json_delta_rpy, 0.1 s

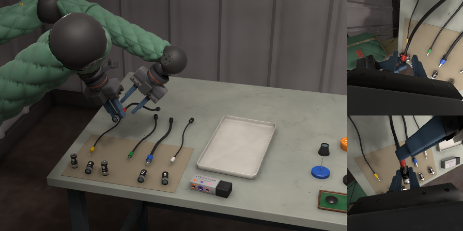R 579 -282 957, 38 -17 -91, 44 -83 34, 19. L 628 -275 970, -52 43 -74, 37 -67 -64, 38. Camera -256 -1622 1847, 54 68 -50, 78 -62 -1

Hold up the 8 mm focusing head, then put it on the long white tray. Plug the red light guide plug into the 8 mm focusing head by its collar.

{"right": {"position": {"x": 5.9, "y": -7.0, "z": -0.1}, "rotation": {"roll": 0.5, "pitch": 0.2, "yaw": -0.7}, "grip": 0.00}, "left": {"position": {"x": 16.1, "y": 2.6, "z": 11.5}, "rotation": {"roll": -0.7, "pitch": -0.7, "yaw": 0.0}}}
